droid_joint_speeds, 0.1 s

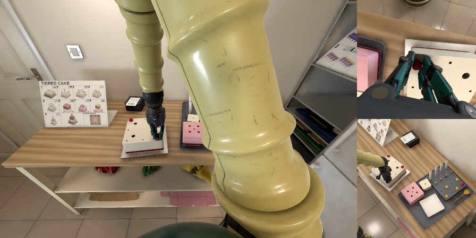R joints 154 -7 -11 127 22 -30 15, 582 -276 123, 1 0 -100, 66 75 0, 20. Torso joints 555. Base. Head -37 38. Camera 118 -52 616, 62 -48 -62, -61 -80 0

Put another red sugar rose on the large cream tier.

[0.01, 0.00, 0.02, 0.05, 0.01, 0.05, 0.00, 0.67, 0.001, 0.000, 0.000, 0.00, 0.00, 0.00]
